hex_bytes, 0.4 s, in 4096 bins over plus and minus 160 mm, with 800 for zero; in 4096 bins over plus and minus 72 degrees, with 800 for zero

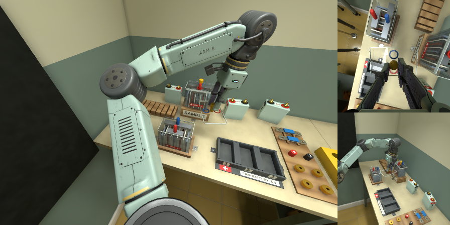R 180 294 377, -13 99 1, 2 -1 100, 20. Base. Head -2 42. Camera 497, 0 67 74, 100 0 0

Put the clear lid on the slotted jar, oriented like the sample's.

AB56FA82A76E7FEC67FFF800800800800800
